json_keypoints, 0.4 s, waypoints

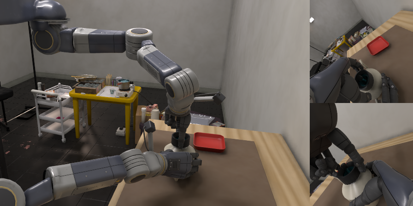R 554 91 924, -4 91 -42, 100 4 0, 93, tips 15 -7 124, 21 102 125, 4 101 126, -13 98 122, -28 96 107. L 554 97 986, 0 0 -100, 8 -100 0, 69, tips 15 -5 125, 24 -88 126, 6 -89 126, -10 -41 66, -21 -40 59. Base. Camera 579 -669 1388, -14 92 -36, 99 16 5
{"right": {"points": [559.1, -17.3, 974.3, 497.8, 89.0, 923.9, 610.9, 93.9, 923.8], "thumb": [14.8, -6.9, 124.4], "index": [21.4, 102.0, 125.1], "middle": [4.2, 100.7, 125.7], "ring": [-12.6, 98.3, 122.5], "little": [-28.2, 96.1, 106.6]}, "left": {"points": [554.1, 97.4, 1105.8, 557.5, 53.0, 985.8, 550.8, 141.7, 985.8], "thumb": [14.8, -4.7, 124.6], "index": [24.0, -88.1, 125.8], "middle": [5.9, -89.1, 125.6], "ring": [-9.6, -40.7, 65.8], "little": [-21.0, -39.6, 59.0]}, "base": [0.0, 0.0, 0.000]}

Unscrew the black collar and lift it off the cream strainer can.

{"right": {"points": [559.0, -17.1, 974.2, 505.0, 89.6, 923.9, 603.4, 93.9, 923.8], "thumb": [15.6, 36.3, 125.4], "index": [21.0, 77.4, 128.2], "middle": [4.5, 83.2, 125.6], "ring": [-12.6, 94.5, 122.7]}, "left": {"points": [553.6, 99.3, 1105.6, 521.8, 68.3, 985.6, 585.2, 130.3, 985.6], "thumb": [14.8, -4.3, 124.6], "index": [24.1, -87.9, 125.8], "middle": [5.8, -89.6, 125.5], "ring": [-9.6, -40.7, 65.4], "little": [-21.0, -38.6, 60.0]}, "base": [-0.1, 0.0, 0.000]}
